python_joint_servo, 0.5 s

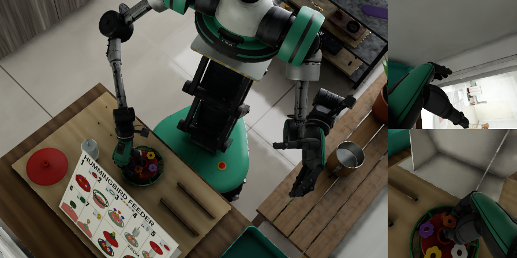R joints 35 41 -57 90 46 -44 57, 506 -101 69, -11 48 -87, 99 -5 -15, 13, tips 15 27 124, 15 67 125, 7 44 66, -10 40 58, -22 40 53. L joints 50 23 12 121 24 -88 110, 530 322 673, 83 -55 10, -55 -78 31, 96, tips 15 12 123, 21 -106 124, 4 -106 125, -13 -107 122, -28 -104 102. Torso joints 377. Base. Camera 1011 224 1628, -43 -13 -89, -47 88 10
right.servo_j([0.610, 0.709, -0.988, 1.578, 0.797, -0.769, 0.997])
right.gripper.move(0.013)
right.move_thumb(0.015, 0.027, 0.124)
right.move_index(0.015, 0.067, 0.125)
right.move_middle(0.007, 0.044, 0.066)
right.move_ring(-0.010, 0.040, 0.058)
right.move_little(-0.022, 0.040, 0.053)
left.servo_j([0.881, 0.401, 0.211, 2.105, 0.418, -1.532, 1.921])
left.gripper.move(0.096)
left.move_thumb(0.015, 0.012, 0.123)
left.move_index(0.021, -0.106, 0.124)
left.move_middle(0.004, -0.106, 0.125)
left.move_ring(-0.013, -0.107, 0.122)
left.move_little(-0.028, -0.104, 0.102)
torso.move(0.377)
base.move(0.000, 0.000, 0.000)

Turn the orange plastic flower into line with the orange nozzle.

right.servo_j([0.612, 0.721, -0.974, 1.617, 0.780, -0.803, 1.035])
right.gripper.move(0.000)
right.move_thumb(0.016, 0.043, 0.119)
right.move_index(0.017, 0.050, 0.120)
right.move_middle(0.007, 0.045, 0.063)
right.move_ring(-0.010, 0.042, 0.056)
right.move_little(-0.022, 0.042, 0.050)
